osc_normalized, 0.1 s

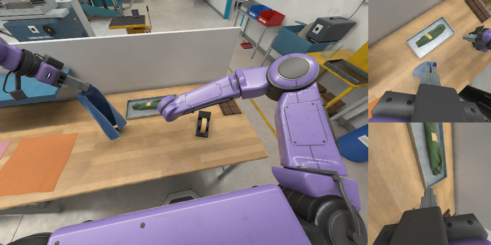R 555 -15 138, 67 0 -74, 74 0 67, 0. L 551 291 327, 33 -41 -85, -74 -68 4, 3. Base. Head -10 55. Camera 121 -12 623, 56 -10 -82, -17 -98 0

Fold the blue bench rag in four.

[0.000, 0.000, 0.000, 0.000, 0.000, 0.000, 1.00, -0.039, -0.049, 0.064, -0.027, -0.018, -0.084, 0.88, 0.000, 0.000, 0.000, 0.000, 0.000]
